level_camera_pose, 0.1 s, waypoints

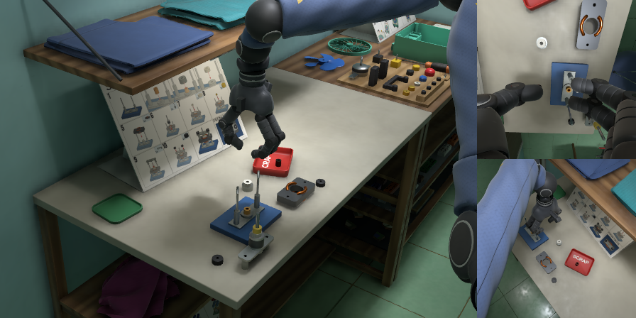R 49 744 1314, 0 100 -3, 81 -2 -58, 38, tips 0 -31 159, 15 29 160, -15 29 160. Base. Camera 904, 2 50 86, 100 -3 0
R512686578500600497581498442038t500500500i500500500m500500500 B500500500

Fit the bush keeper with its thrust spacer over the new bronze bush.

R513699592500600498581498442037i500500501m500501501
